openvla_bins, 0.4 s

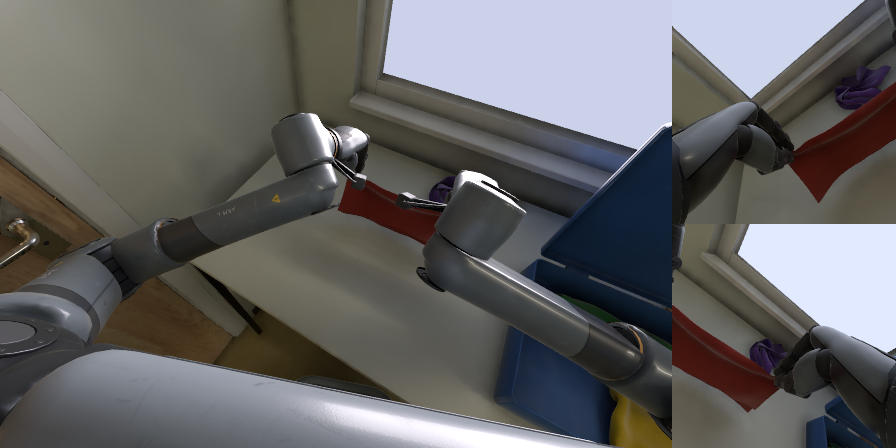R 220 -24 541, 10 40 91, 49 -82 30, 0, tips 16 38 124, 24 51 125, 6 51 125, -13 47 121. L 37 -112 601, 10 40 91, -49 82 -30, 0, tips 17 -39 123, 24 -51 124, 6 -49 124, -13 -48 121. Base. Head 10 56. Camera 1396, 0 -56 -83

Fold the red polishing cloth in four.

117 146 115 121 124 131 0 128 128 128 128 128 128 128 128 128 128 128 128 116 145 116 119 123 131 0 128 128 128 128 128 128 128 128 128 128 128 128 128 128 128 128 128
